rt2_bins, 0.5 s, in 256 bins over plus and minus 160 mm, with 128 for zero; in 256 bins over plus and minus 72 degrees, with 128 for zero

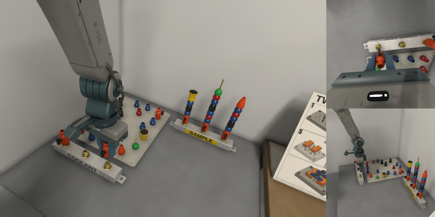R 423 41 912, 1 0 -100, 19 98 0, 25. Base. Camera 133 -151 1335, 79 14 -60, 27 -95 14

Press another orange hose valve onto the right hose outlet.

0 120 125 123 128 129 127 255 128 128 128
